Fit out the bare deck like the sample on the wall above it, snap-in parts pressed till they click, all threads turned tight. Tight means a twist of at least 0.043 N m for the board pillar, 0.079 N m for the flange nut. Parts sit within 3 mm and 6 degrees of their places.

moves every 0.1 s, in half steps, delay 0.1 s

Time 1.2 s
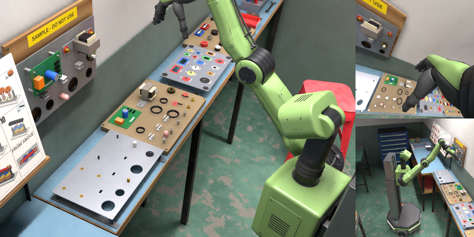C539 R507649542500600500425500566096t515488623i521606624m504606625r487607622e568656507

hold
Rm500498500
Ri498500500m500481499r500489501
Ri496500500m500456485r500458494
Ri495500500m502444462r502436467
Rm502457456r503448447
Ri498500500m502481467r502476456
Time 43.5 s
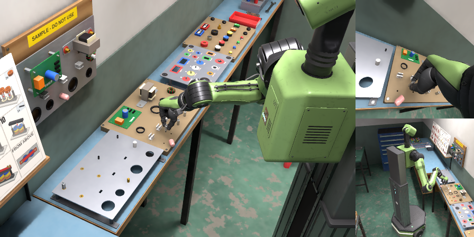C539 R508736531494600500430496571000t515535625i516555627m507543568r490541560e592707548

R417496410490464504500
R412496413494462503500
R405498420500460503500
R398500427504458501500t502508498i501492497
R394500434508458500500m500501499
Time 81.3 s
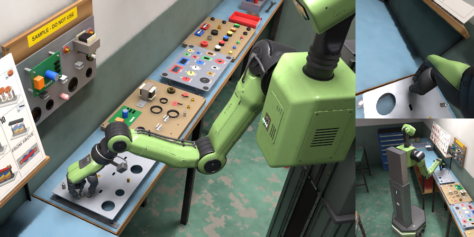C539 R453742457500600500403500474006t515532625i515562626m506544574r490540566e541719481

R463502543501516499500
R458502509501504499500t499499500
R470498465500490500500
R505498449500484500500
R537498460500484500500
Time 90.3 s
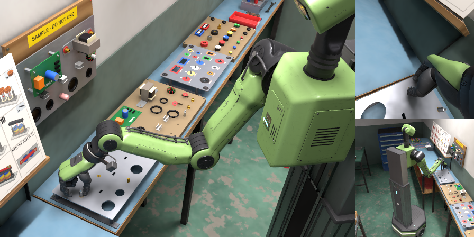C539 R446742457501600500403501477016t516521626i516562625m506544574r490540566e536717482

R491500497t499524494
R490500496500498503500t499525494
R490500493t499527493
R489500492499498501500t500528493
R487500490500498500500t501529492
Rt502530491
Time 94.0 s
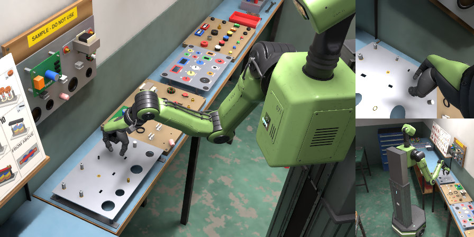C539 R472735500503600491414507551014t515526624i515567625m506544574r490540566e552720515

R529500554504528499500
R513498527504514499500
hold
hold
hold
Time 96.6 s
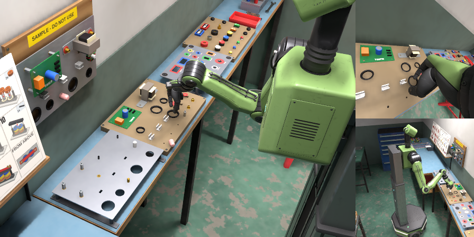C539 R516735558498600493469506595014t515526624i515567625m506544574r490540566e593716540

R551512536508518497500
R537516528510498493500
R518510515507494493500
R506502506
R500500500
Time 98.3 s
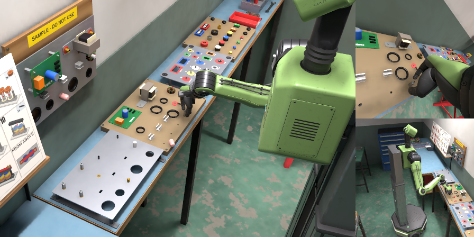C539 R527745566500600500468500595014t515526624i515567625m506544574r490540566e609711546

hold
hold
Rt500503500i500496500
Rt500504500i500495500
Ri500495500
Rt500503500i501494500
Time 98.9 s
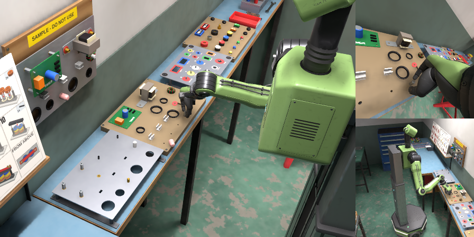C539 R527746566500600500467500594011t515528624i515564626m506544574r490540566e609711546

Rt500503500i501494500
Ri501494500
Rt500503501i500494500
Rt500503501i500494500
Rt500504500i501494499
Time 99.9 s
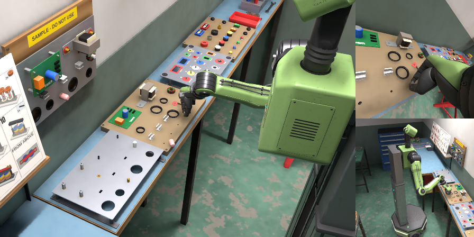C539 R527746566500600500467500594000t515534624i517554626m506544572r490540564e609711546

Rm500500497r500500497
Rt501507498i501492498m500500497
Rt501505498i501493498m500500497r500501498
R497496497m500500499
R493482490499502501500
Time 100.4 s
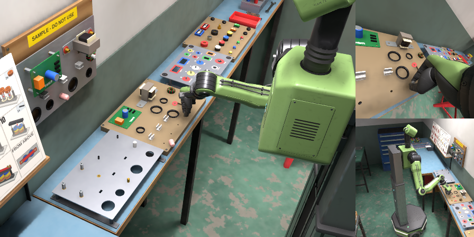C539 R527746566500600500467500594000t515534624i516555626m506544568r490541560e609711546

R481466476497500500500
R462462445493482499500
R442466420490462499500
R433470408490452501500
R434470410492452503500
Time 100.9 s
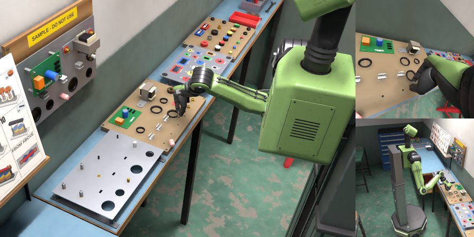C539 R519738555501600495455505589000t514533624i516554626m506544567r490541560e599716539

R449476427493462501500
R464484448496474501500
R481494473497486500500
R494498492
R499500499499500501500t502506499i501494498m500500501r500500501
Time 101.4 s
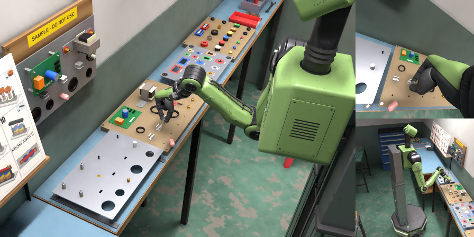C539 R507733538502600491430508571000t514533624i516554626m506544567r490541560e586722525

hold
hold
hold
B500500509
B500500525
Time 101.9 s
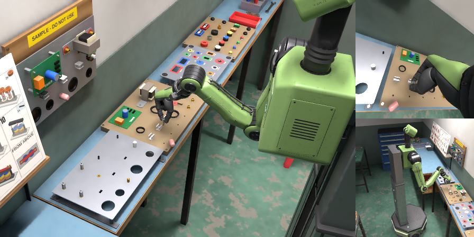C539 R507733538501600490430508571000t515534625i516554626m506544568r490541561e586722525

R499500499 B500500543
B500500556
B500500563
R499498499 B500500563
B500500558
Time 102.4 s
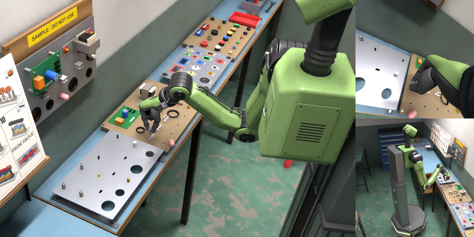C539 R494733521503599490419508558000t515534625i516554626m506544568r490541561e575722521

R501500499 B500500548
B500500533
R501500501 B500500515
hold
R501500501
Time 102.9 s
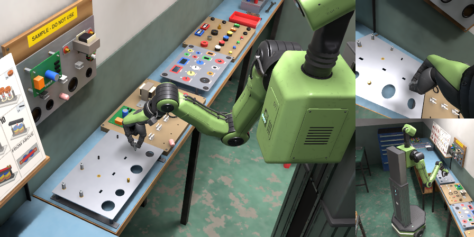C539 R485733504504599491411508545000t515534625i516554626m506544568r490541561e565722516

hold
hold
hold
R482500482501484501500
R459500459504468501500
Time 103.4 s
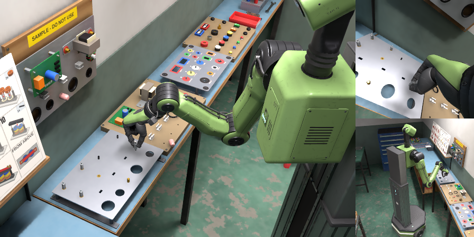C539 R485733504504600491411508545000t515534625i516554626m506544568r490541561e565722516

R439500440509452503500
R425500425511442506500
R420508421510444507500
R426516424507454507500
R443524441501472504500t503507498
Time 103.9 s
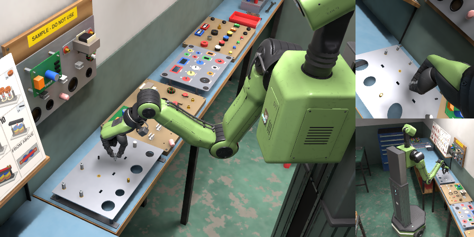C539 R468734489503600501400503504000t515534625i516554626m506544568r490541561e553722499

R463526461496490501500m500500499r500500499
R483518480t502508498i501493498
Rt501507498
Rt501506499i501493498
Rt501505499
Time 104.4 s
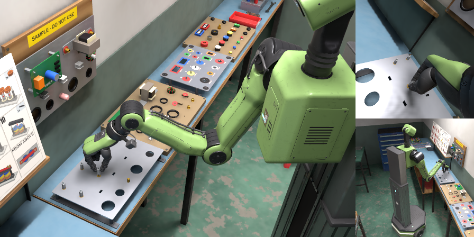C539 R459738480501600500400501491000t516534624i516554626m506544567r490541560e548720492

hold
hold
R500500500
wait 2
R499502501
R496504501
R497504500
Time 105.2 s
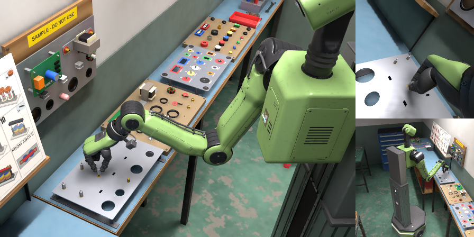C539 R459739480501600500400501491000t516534625i516554626m506544567r490541560e548721492

R500504500
R501504501
R500504500
R500506500
R500506500
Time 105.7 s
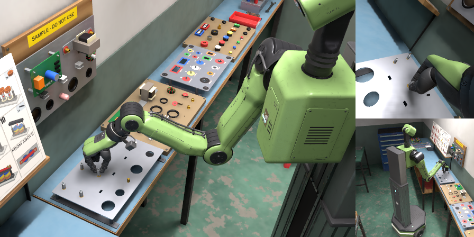C539 R459740480501600500400501491000t516534625i516554626m506544567r490541560e548721492

R500504500t500506498m500500501r500500501
hold
hold
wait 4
R499498499
hold
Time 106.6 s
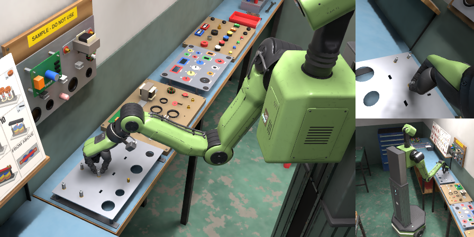C539 R459741480501600500400501491000t515533625i516554626m506544568r490541561e549721492

hold
R500500497t501505499i501496499
R500502497t500502500i500499500
Rt500499500i500501500
R500502500t500498500i499502500
Rt501497500i500504500
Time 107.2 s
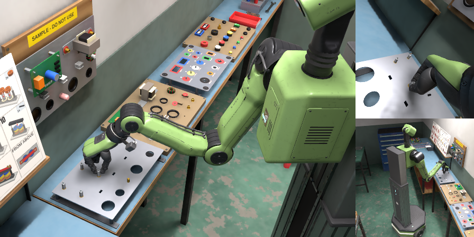C539 R459741480501600500400501491002t515532625i516554626m506544568r490541561e549721492

R501502501t500496500i499506500
R506506508500504500500t500496499i498513499m500500503r500499502
R507508513500506503500t500499500i498514498m500500504r500499504
R487506501500500503500t500503500i499508498m500500504r500499504
R470502482500494500500t500504500i500501499r500500503
R493500465500488500500i500497501m500500502
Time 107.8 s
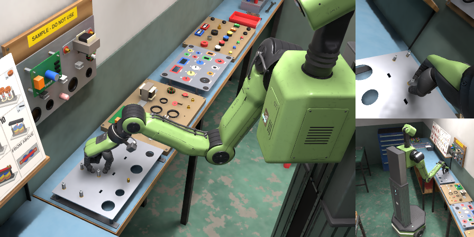C539 R458742481500600500400500493011t515528625i515565625m506544572r490540564e549721493

R525500463499486501500r500500501
R540500494499498501500t505509498
R536500532500512500500t501503500
R505500549500518500500t500501500
R471502544501516499500
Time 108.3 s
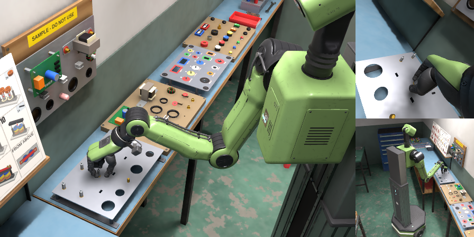C539 R463742478499600500401499490007t515532624i515565626m507544574r490540566e553722491

R459502510501504499500t500499500i500494498
R464498468500490500500i500498499
R497498449500482500500
R529498456500484500500i500501501
R544498490499498501500t512505500
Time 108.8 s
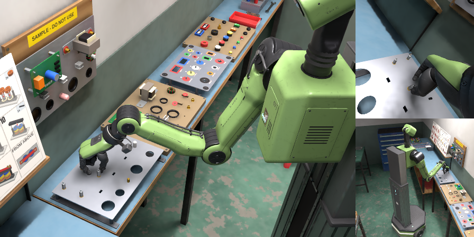C539 R457742478501600500401501489010t505528624i515561625m507544574r490540566e548720491

R536500530500510500500
R503502548500518500500t501501500
R469502545500518500500t499500500i499498499
R459502513500504500500
R466498469500488500500
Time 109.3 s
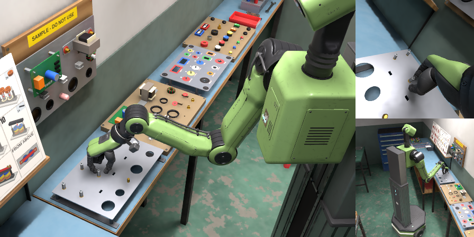C539 R460742483500600500400500496007t516532624i515563626m507544574r490540566e551722495

R498498451500482500500
R529498456500484500500
R542498491499496501500t511505500
R536500530500512500500t504503500
R503502548499518499500t501501500
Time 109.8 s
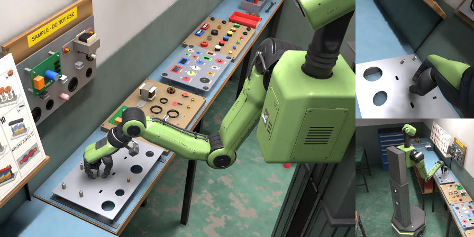C539 R461742476500600500401500486007t515531624i515562625m507544574r490540566e552722490

R471502547501516499500t499500500
R459502513500504500500i500495499
R466498469500490500500
R498498451500482500500
R529498456500484500500
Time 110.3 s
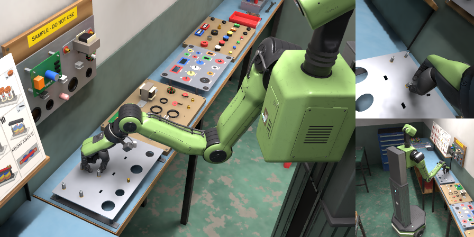C539 R456742481500600500400500492008t512530625i515562625m507544574r490540566e547720492

R542498491499498501500t511505500
R534500531500510500500t505503500
R503502548500518500500t501501500
R472502545500518500500i499499500
R460502512501504499500i499495499
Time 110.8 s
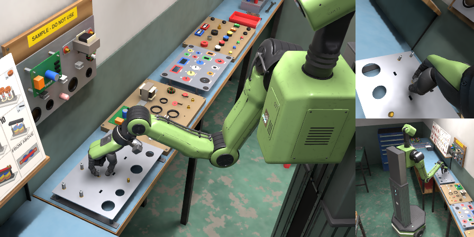C539 R462742480499600500400499493008t516532624i516566626m507544574r490540566e553722493

R463500469500488500500
R497500449500482500500
R529498456500484500500
R542498491499498501500t511505500
R536500532500512500500i500501500
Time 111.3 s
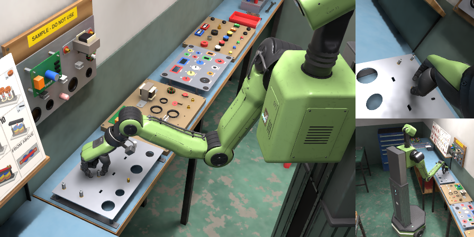C539 R459742476500600500401500486009t512529625i515562626m507544574r490540566e550721489

R503502548500518500500t501501500
R472502545500516500500t499500500
R460502512500504500500i500494499
R464500468500490500500i500498500
R497498449501482499500i500499500
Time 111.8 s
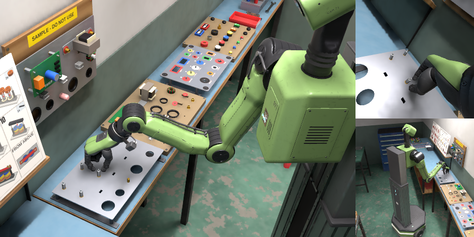C539 R458742483500600500400500495006t515532624i515563626m507544574r490540566e549721494

R529498456500484500500
R542498491499498501500t511505500
R536500532500510500500
R503502548500518500500t501501500
R469502545500518500500
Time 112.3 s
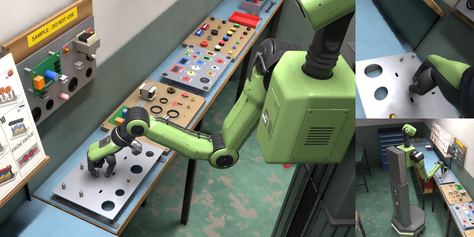C539 R463742478500600500401500490007t516532624i516563626m507544574r490540566e553722491

R459502513501504499500
R466498469500488500500
R500498449500482500500
R531498455500484500500
R541500490499498501500t511504500
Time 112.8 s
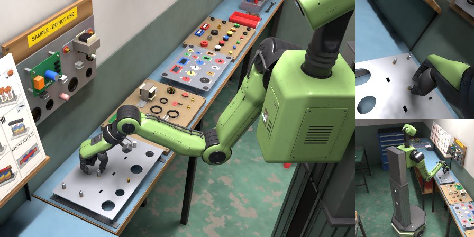C539 R457742478500600500401500489010t506528624i516562626m507544574r490540566e548720491

R534500531500512500500
R503500548500518500500t501501500
R471502547500516500500t499500500
R460502512501504499500
R466498469500490500500
